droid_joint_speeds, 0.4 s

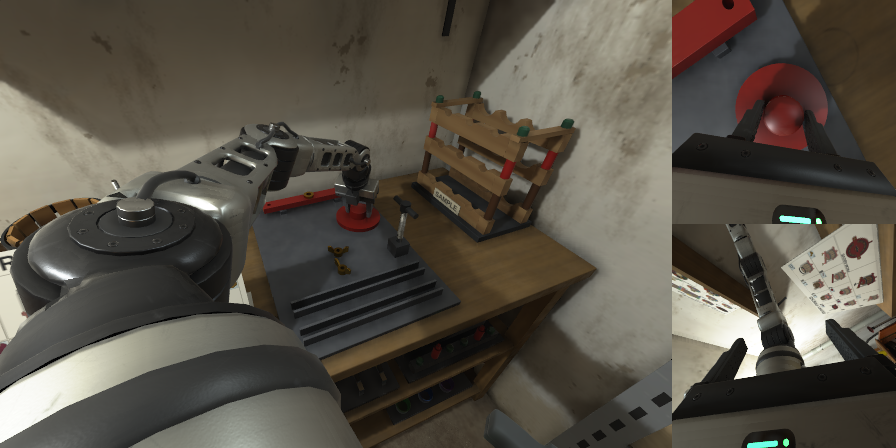R joints -11 11 -28 141 -90 72 66, 169 60 273, -25 96 11, -50 -3 -86, 110. L joints 74 59 -98 41 -84 52 18, 513 611 43, 25 17 -95, 57 -82 0, 54. Torso joints 477. Base. Head 57 38. Camera 87 73 523, 43 66 -61, 84 -54 0

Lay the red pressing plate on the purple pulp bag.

[-0.01, 0.01, 0.01, 0.01, 0.01, 0.00, -0.01, 0.00, 0.10, 0.09, -0.02, 0.15, -0.07, 0.07, 0.07, 0.64, 0.000, 0.000, 0.000, 0.000, 0.00, 0.00]
